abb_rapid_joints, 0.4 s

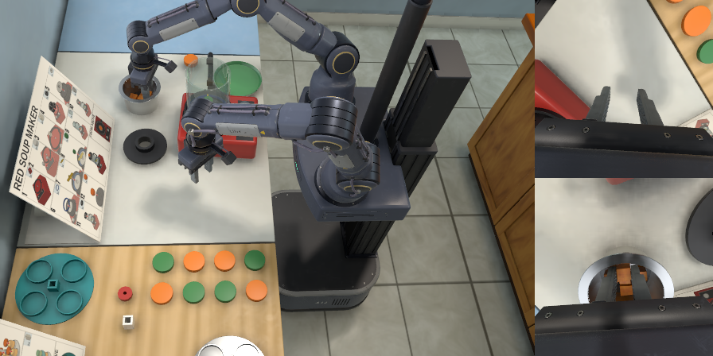R joints -10 57 -11 58 -11 68 24, 627 -180 917, 0 0 -100, 28 96 0, 20. L joints -4 24 9 97 -25 66 -21, 461 180 1013, 0 0 -100, 71 71 0, 38. Torso joints 520. Base. Camera 442 945 2168, -11 -54 -83, -99 6 9
T_ROB_R: MoveAbsJ [-9.7,56.8,-11.4,57.7,-11.3,67.6,23.9], vmax, fine, tool0;
T_ROB_R: g_MoveTo 19.6;
T_ROB_L: MoveAbsJ [-4.3,24.2,8.8,96.8,-25.5,65.9,-20.8], vmax, fine, tool0;
T_ROB_L: g_MoveTo 38.4;
Set_torso [519.8];
Set_base [0.0,0.0,0.0];

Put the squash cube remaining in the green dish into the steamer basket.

T_ROB_R: MoveAbsJ [-8.8,59.2,-11.5,59.0,-11.3,63.6,24.0], vmax, fine, tool0;
T_ROB_R: g_MoveTo 0.5;
